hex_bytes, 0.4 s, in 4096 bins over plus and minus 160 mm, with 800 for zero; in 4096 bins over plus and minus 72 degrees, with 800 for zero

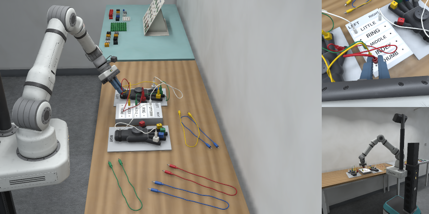R -190 920 1722, 58 77 -26, -40 -1 -92, 10. Base. Camera 1051, 1 51 86, 100 -1 0

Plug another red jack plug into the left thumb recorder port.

6DB7FB95B806805802FFF800800800
